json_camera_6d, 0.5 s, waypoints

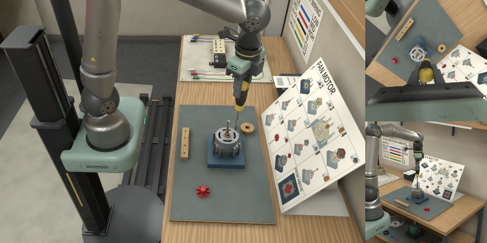R 169 -91 872, 0 70 71, 69 -52 51, 31. Base. Camera 802, -2 -72 -69
{"arm": {"position": [0.169, -0.091, 0.872], "rotation": [-0.722, -0.490, 0.488, 0.691, -0.516, 0.505], "gripper": 0.031}, "base": [0.000, 0.000, 0.000]}

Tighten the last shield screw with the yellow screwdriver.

{"arm": {"position": [0.171, -0.090, 0.874], "rotation": [-0.115, -0.699, 0.706, 0.993, -0.094, 0.068], "gripper": 0.022}, "base": [0.000, 0.000, 0.000]}
